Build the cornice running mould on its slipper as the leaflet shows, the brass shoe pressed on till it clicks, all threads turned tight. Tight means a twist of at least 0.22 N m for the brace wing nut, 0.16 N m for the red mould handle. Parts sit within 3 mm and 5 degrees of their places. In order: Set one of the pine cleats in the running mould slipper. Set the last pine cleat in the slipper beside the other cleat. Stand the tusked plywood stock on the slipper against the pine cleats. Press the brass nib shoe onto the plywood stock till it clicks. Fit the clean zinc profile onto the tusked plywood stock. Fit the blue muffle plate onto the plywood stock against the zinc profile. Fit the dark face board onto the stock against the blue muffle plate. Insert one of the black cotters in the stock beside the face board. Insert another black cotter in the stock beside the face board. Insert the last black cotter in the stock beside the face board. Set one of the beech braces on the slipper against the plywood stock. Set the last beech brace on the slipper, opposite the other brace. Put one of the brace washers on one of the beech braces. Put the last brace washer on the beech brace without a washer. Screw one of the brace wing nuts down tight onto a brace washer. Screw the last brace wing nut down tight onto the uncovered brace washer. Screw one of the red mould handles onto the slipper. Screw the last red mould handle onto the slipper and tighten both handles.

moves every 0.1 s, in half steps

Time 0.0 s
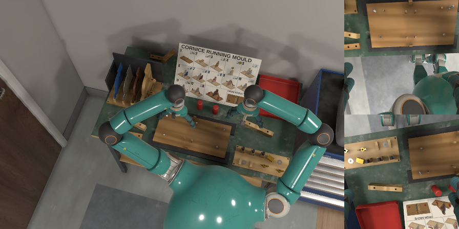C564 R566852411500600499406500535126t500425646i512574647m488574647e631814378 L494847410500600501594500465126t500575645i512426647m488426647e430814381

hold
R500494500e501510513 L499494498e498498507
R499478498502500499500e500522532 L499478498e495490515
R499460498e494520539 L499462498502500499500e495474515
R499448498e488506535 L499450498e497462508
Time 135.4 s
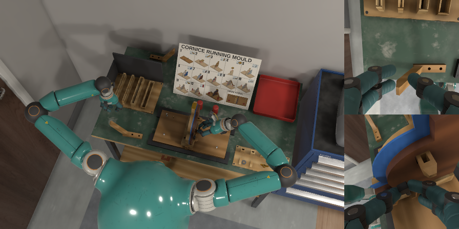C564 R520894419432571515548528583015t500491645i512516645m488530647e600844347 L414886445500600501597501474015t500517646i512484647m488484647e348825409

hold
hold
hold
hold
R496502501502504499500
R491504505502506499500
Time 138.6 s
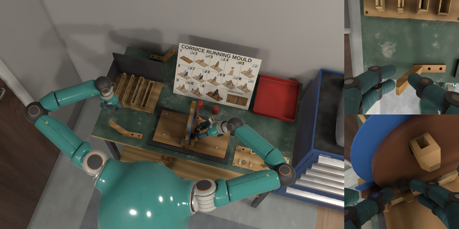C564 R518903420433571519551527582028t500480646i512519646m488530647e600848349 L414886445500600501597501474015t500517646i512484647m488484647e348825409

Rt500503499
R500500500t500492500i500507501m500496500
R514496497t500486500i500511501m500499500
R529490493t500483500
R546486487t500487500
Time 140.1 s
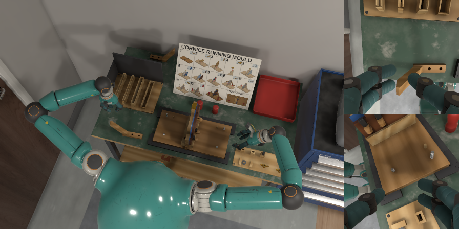C564 R568899405440578518556525579044t500469645i512530647m488530647e600832322 L414886445500600501597501474015t500517646i512484647m488484647e347825409

R592520473495502493500
R592524473497502493500
R590526472497502493500
R586528473
R579528476496500495500
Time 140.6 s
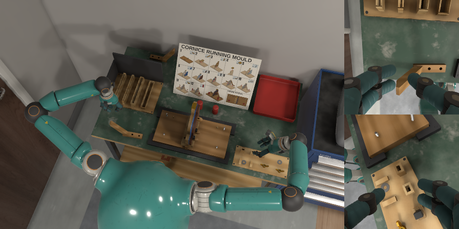C564 R592906398445582516558524578044t500469645i512530647m488530647e600833321 L414886445500600501597501474015t500517646i512484647m488484647e347825409

R564526482496500495500
R544520487498500494500
R522510491
hold
R500500500
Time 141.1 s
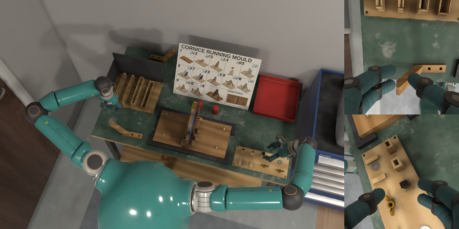C564 R603910394447584515559523578044t500469645i512530647m488530647e601836323 L414886445500600501597501474015t500517646i512484647m488484647e348825409

hold
hold
hold
R493514505
R486528508501500502500
R490532506
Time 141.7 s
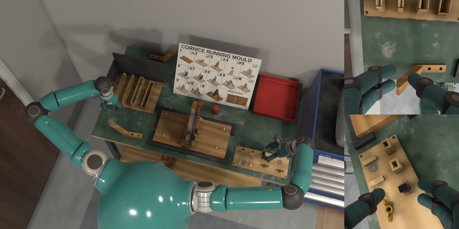C564 R601914395447583515558523578044t500469645i512530647m488530647e601837324 L414886445500600501597501474015t500517646i512484647m488484647e348825409

R496528501
R500522500
R500516500
hold
R500504500
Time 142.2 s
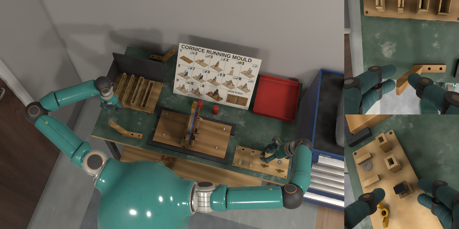C564 R601918396447583515559523578044t500469645i512530647m488530647e602839325 L414886445500600501597501474015t500517646i512484647m488484647e348825409

hold
hold
Rt500505501i500496500
Rt500504501i500495500
Rt500505501i500493499
Rt500506500i500493499
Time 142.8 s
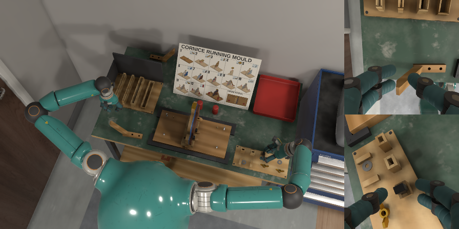C564 R601918396447583515559523578038t500473646i512526646m488530647e602839325 L414886445500600501597501474015t500517646i512484647m488484647e348825409

Rt500507499i500493498
Rt500507499i500494499
Rt500507499i500495499
Rt500506499i500495499
Rt500506499i500495499
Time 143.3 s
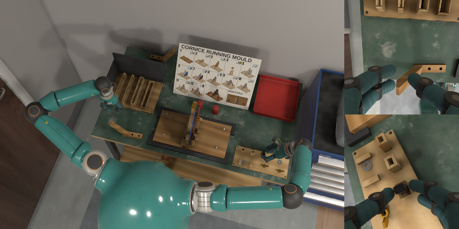C564 R601918396447583515559523578024t500483645i512517645m488530647e602839325 L414886445500600501597501474015t500517646i512484647m488484647e348825409

Rt500506499i500495499
Rt500506499i500495499
Rt500506499i500495499
R500498500
R500492500t500505499
